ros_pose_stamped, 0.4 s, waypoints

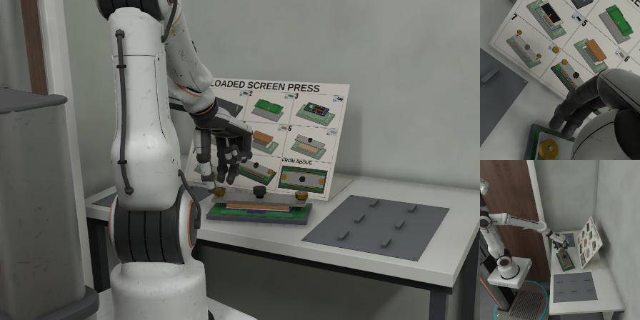R 470 272 80, 1 0 -100, 97 25 1, 44, tips 21 34 176, 34 99 178, 9 99 178, -14 57 94, -30 55 85. Base. Camera -497 -710 519, 70 66 -27, 68 -73 -3
pose: {position: {x: 0.4702, y: 0.2724, z: 0.0803}, orientation: {x: 0.612, y: 0.791, z: 0.004, w: 0.005}}
gripper: {position: 0.0441}
thumb: {thumb_x: 0.0208, thumb_y: 0.0337, thumb_z: 0.1764}
index: {index_x: 0.0338, index_y: 0.0991, index_z: 0.1778}
middle: {middle_x: 0.0085, middle_y: 0.0991, middle_z: 0.1780}
ring: {ring_x: -0.0138, ring_y: 0.0571, ring_z: 0.0937}
little: {little_x: -0.0305, little_y: 0.0551, little_z: 0.0848}
base: {forward: 0.0000, left: 0.0000, turn_left: 0.000}

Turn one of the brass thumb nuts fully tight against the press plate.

pose: {position: {x: 0.4718, y: 0.2719, z: 0.0621}, orientation: {x: 0.613, y: 0.790, z: 0.004, w: 0.005}}
gripper: {position: 0.0442}
thumb: {thumb_x: 0.0209, thumb_y: 0.0336, thumb_z: 0.1764}
index: {index_x: 0.0337, index_y: 0.0987, index_z: 0.1778}
middle: {middle_x: 0.0085, middle_y: 0.0988, middle_z: 0.1779}
ring: {ring_x: -0.0139, ring_y: 0.0573, ring_z: 0.0929}
little: {little_x: -0.0302, little_y: 0.0551, little_z: 0.0850}
